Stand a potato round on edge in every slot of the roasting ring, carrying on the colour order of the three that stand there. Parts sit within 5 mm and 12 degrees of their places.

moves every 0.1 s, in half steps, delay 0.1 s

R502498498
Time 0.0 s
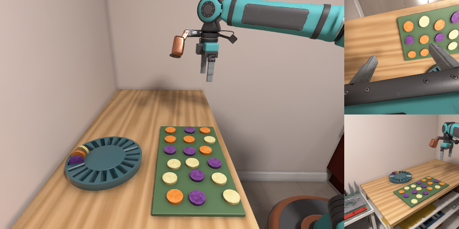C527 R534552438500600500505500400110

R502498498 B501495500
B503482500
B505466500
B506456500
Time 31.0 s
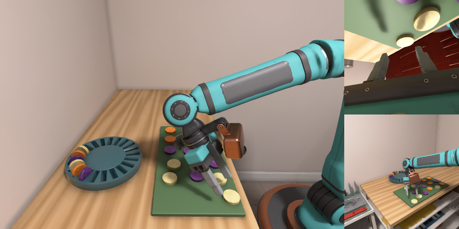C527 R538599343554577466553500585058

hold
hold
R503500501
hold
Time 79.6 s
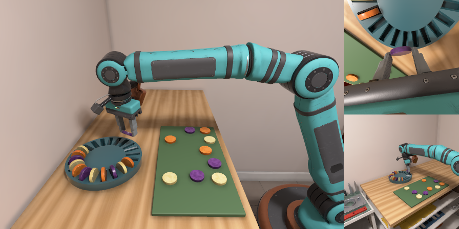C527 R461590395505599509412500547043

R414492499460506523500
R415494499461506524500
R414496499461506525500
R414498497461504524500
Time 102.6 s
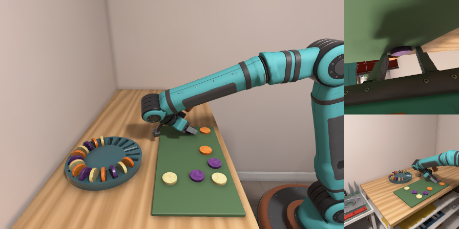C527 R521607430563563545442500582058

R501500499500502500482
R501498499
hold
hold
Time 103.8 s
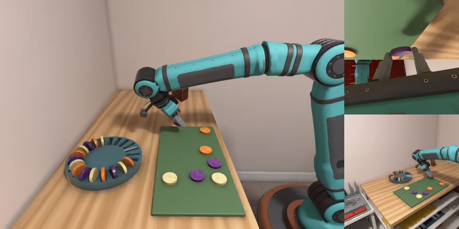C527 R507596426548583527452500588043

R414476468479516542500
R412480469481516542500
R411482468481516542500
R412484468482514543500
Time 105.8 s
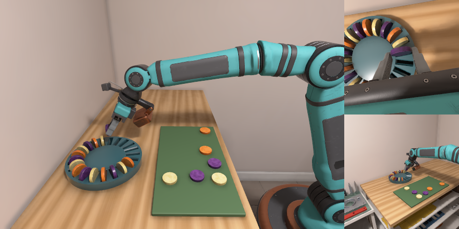C527 R443594404448585494489500599043

hold
R500522500501500514500
R498544500499500524500
R498554502499500524500
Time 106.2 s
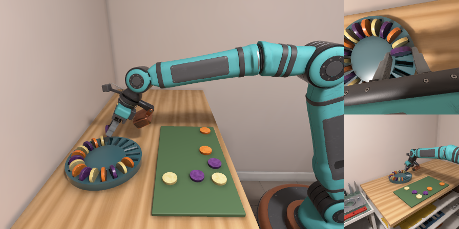C527 R442596404445583494489500599043

R500542502499500514500
R502526500
R502514498500500500515
R502504498500500500500
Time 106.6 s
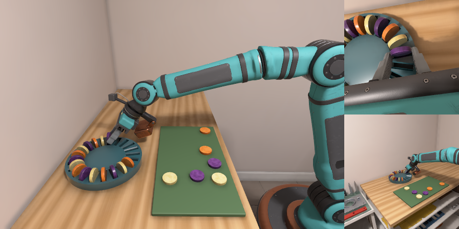C527 R442604404438578494489500599043

hold
R502498500
R504494500
R508474501500494498500
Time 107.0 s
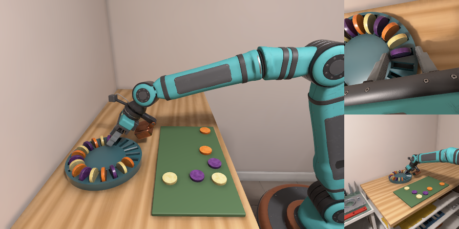C527 R442604404438578494489500599058

R516452503502486494500
R528446506503474488500
R538458509503464484500
R544474512506458480500
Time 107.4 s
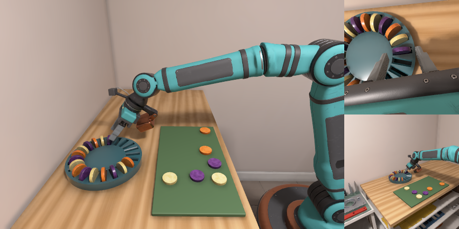C527 R445598405442581489480499598058

R547480515505456480500
R549484513509456481500
R550486515508456481500
R550490513510456480500
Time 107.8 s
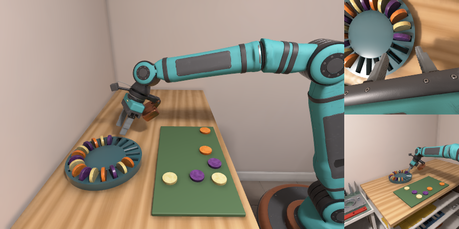C527 R453595407456587479455499589058

R549492512512456481500
R548492511513456482500
R549492514513456485500
R550492514514458486500
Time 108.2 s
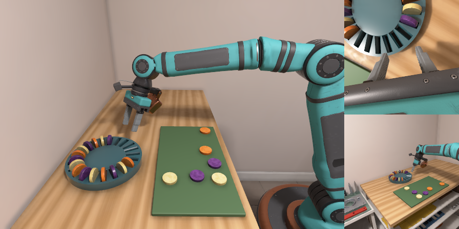C527 R461594410472593476433500574058

R550492514515458487500
R549494512518456486500
R548496512519456488500
R549496512520456489500
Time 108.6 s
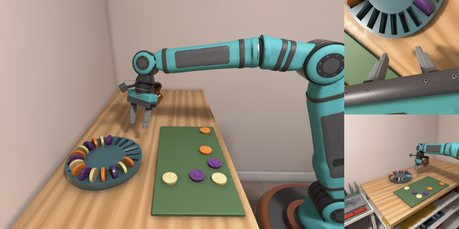C527 R469593412486597479416499555058

R549496514520456491500
R549496512520456490500
R549496513521458492500
R548496513519458494500
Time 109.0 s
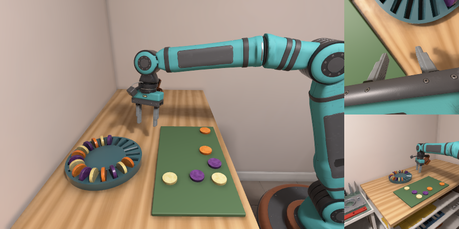C527 R477593415496599488405500531058

R548496512520456496500
R548498511520456497500
R548498510522456498500
R549496512522456500500
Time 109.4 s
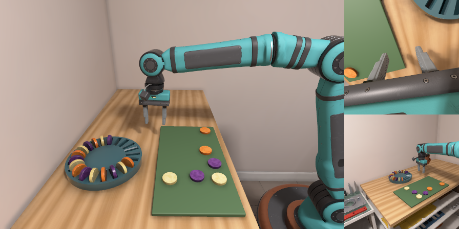C527 R485593417500600499400500505058

R548498511522456502500
R547498513522458503500
R549500511520458505500
R549498510519458506500
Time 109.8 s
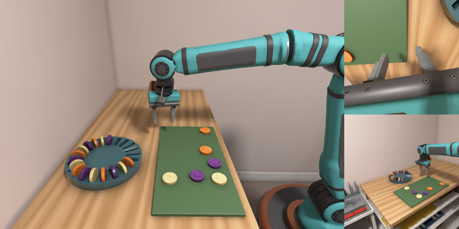C527 R493593419497599512402500479058

R549500510519456506500
R547500511521456508500
R548500511520456509500
R549502511519456511500
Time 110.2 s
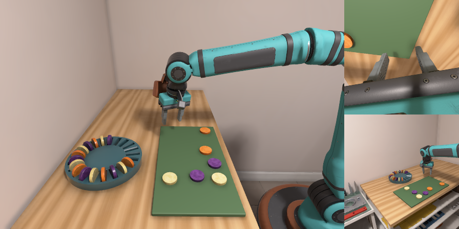C527 R501593421489597522411500454058

R550502511518456512500
R550502511517456513500
R550502510515458513500
R549502511514458514500
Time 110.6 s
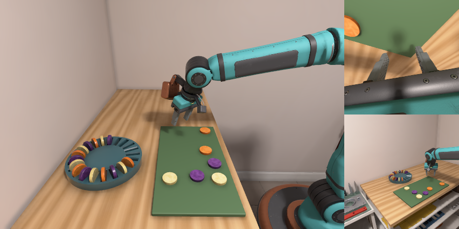C527 R510594423476593527426501433058

R547504510513456515500
R547504511513456518500
R548504510511456519500
R550504510510456520500
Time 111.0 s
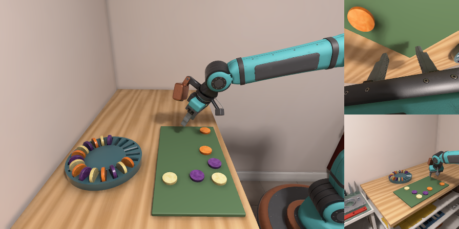C527 R518595425460588526446501416058

R550506510508456518500
R550508511508458518500
R548508511507458519500
R548510510505456519500
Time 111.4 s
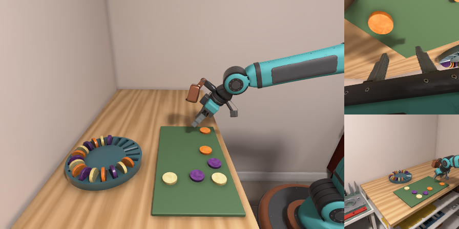C527 R526597427445582518470500405058

R547512511504456522500
R542520508503456520500
R538524507501460520500
R524518505500470514500
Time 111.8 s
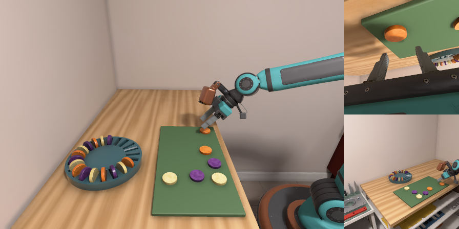C527 R533600429433574504495500400058

hold
R504500501
hold
hold
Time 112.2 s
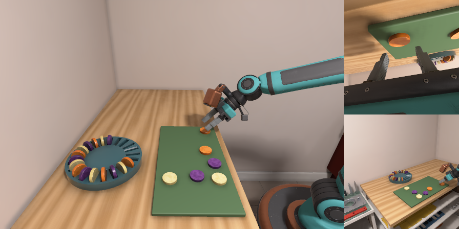C527 R536602429429571497505500400058

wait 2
R503518497499500512500
R503534497498500522500
R504536499499500520500
R504524501499500512500
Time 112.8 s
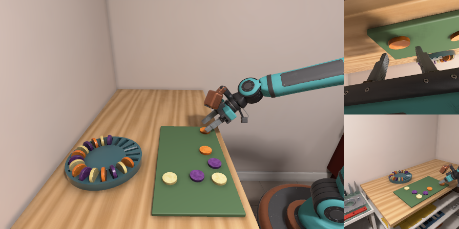C527 R536604429426567496505500400058

hold
hold
hold
R502498499500500500482
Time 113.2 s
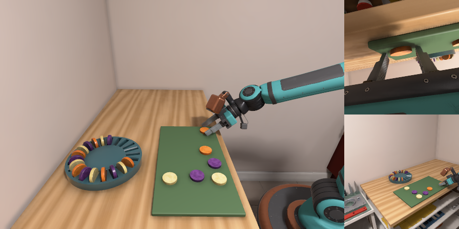C527 R536607429422563496505500400058

hold
hold
R502498501
R500496500501498498500
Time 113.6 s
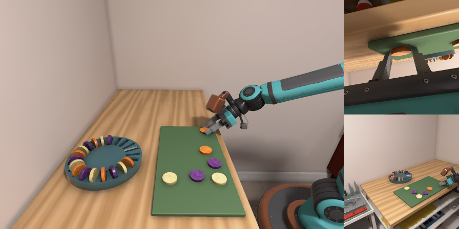C527 R536608429422563496505500400043

R496480499502490494500
R489462495501478490497
R479456492503468484500
R472460491504462482500
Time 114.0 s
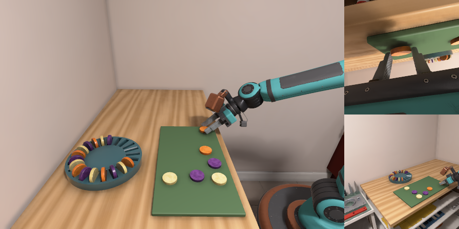C527 R535605429424565492510500401042

R464470488505458481500
R460474487504458480500
R458478485507458479500
R458478484509458480500
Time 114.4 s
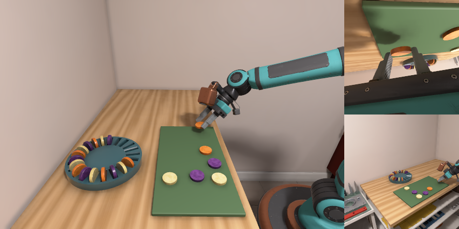C527 R529599427436573477534500406042

R458480484509458482500
R459482484510458483500
R456484484511458483500
R457484484512456484500
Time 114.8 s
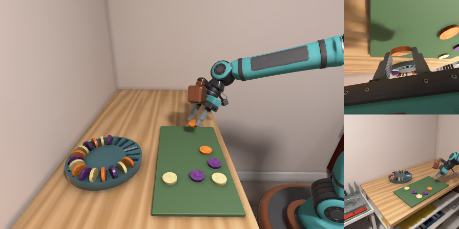C527 R522596424452581468556500417042

R457486483513456485500
R457486484514458486500
R456488485516458485500
R456488484518458488500
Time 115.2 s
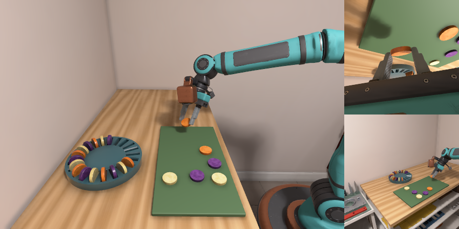C527 R514594422469588464575500434042

R456488484519458489500
R457488482518458491500
R458490484518458492500
R458490484519458493500
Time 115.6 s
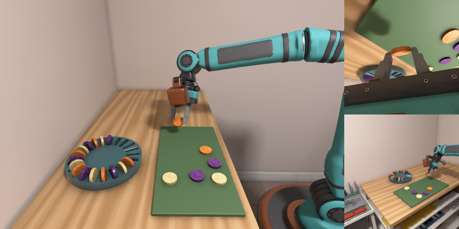C527 R506593419484594469589500455042

R457490484519458494500
R457490484521458495500
R456492484522458496500
R455492484522458497500
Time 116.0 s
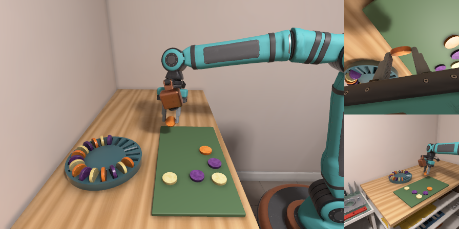C527 R498591417495597477598500479042

R456492484520458498500
R458492485520458501500
R458492485520458502500
R457494485522458504500
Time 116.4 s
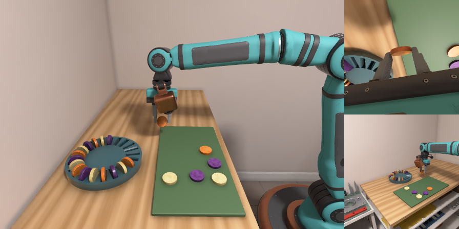C527 R490590414500599489600500505042

R456492484522458505500
R456494485521460506500
R456494485521458507500
R456496487520458508500
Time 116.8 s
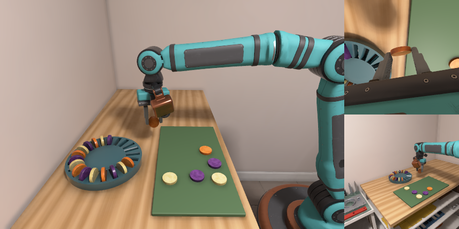C527 R482590412499600501596500530042

R456496486520458509500
R456496486519458511500
R455496487518458513500
R457496487517458514500
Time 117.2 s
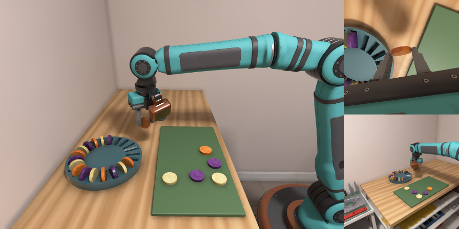C527 R475589410493599512585500553042

R456498486516458515500
R456498486514458515500
R454498486513458516500
R455498487514458518500
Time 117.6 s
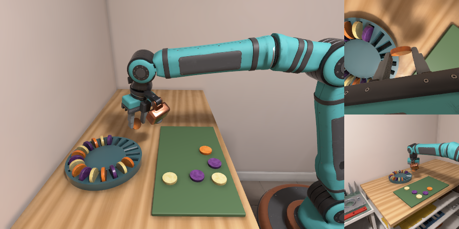C527 R467590408480596519569500572042

R456500487513458518500
R457502488512458519500
R456506489511458520500
R456508490509458520500
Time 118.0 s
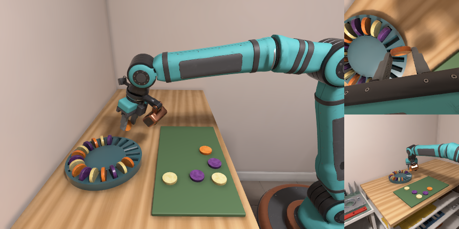C527 R459590405466592519549500587042

R460514490507458522500
R465518490504460520500
R479516493503472514500
hold
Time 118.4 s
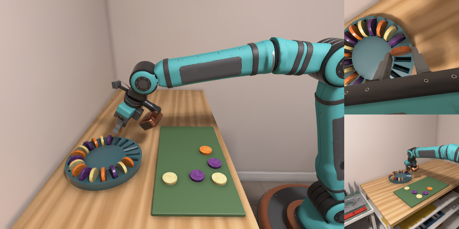C527 R451593404451587513525500597042

R499500498
R502496499501500502500
hold
hold
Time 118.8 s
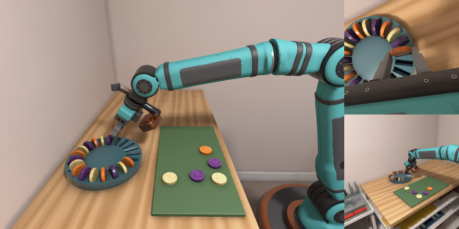C527 R450594403448585510519500598042

R500524500502500512500
R498548501505500519500
R498556501505500519500
R500542500
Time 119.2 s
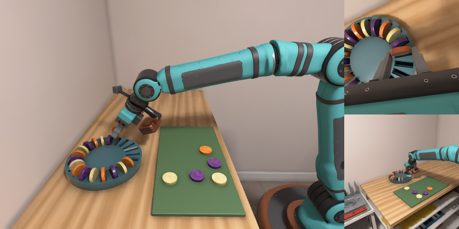C527 R449598403444582511519500598042

R502524499
R502512499500500500516
R502504499
hold
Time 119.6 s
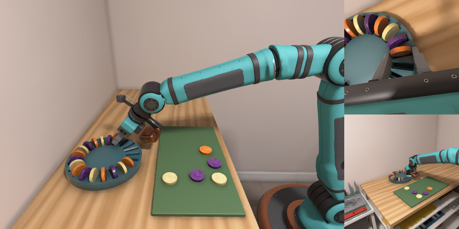C527 R449604403440579512520500598055

hold
R504492499
R517468494498502494500
R533442485497504486500
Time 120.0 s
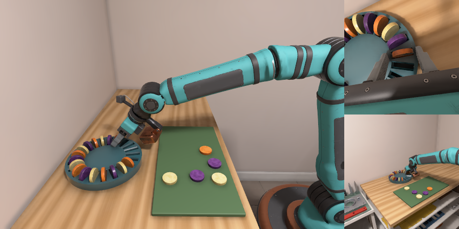C527 R449604403440579512519500598058

R559436471494508474500
R583450459492512462500
R597470451490514457500
R604480448488514453500
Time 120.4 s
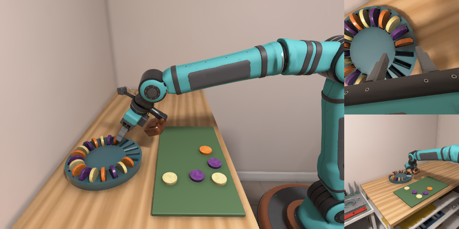C527 R457595399451586512523500597058

R606486446486514454500
R607490445486514454500
R606494448484516455500
R606496447483516453500
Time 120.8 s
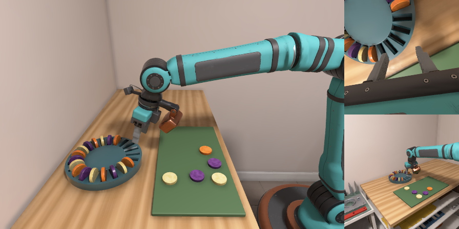C527 R475593390476597508532500595058

R606498447481516454500
R606500448480514454500
R606502448480514454500
R606504448478514455500
